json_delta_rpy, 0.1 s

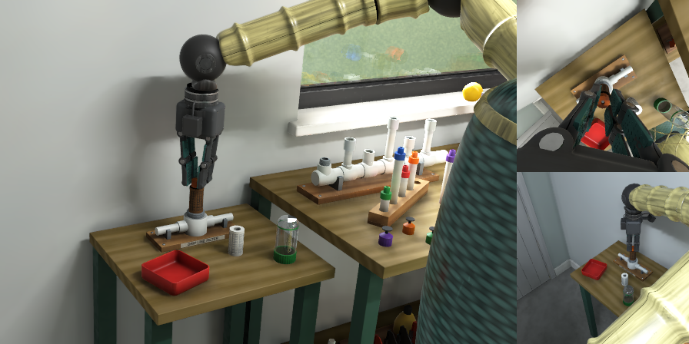R 778 8 134, 1 0 -100, -84 -54 -1, 18. Camera -259 755 646, 70 -61 -36, -63 -77 7

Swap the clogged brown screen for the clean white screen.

{"arm": {"position": {"x": 0.3, "y": 0.3, "z": 0.0}, "rotation": {"roll": 0.0, "pitch": 0.0, "yaw": 11.5}, "grip": 0.11}}
